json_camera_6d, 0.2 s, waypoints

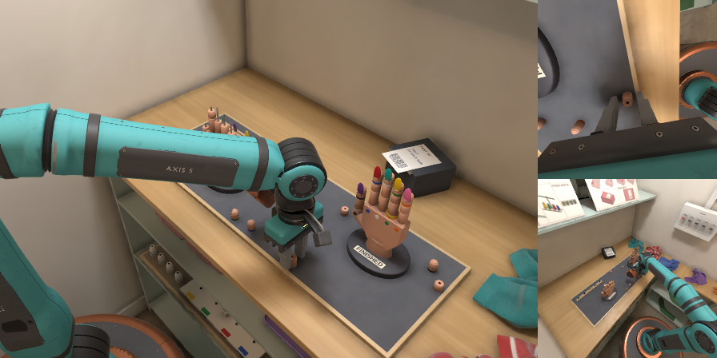R 47 153 912, 0 76 65, -72 45 -53, 31. Camera 1604, 0 -75 -66
{"arm": {"position": [0.047, 0.153, 0.912], "rotation": [0.695, 0.468, -0.545, -0.719, 0.455, -0.526], "gripper": 0.031}}

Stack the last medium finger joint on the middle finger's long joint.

{"arm": {"position": [0.047, 0.154, 0.913], "rotation": [0.695, 0.462, -0.551, -0.719, 0.456, -0.524], "gripper": 0.031}}
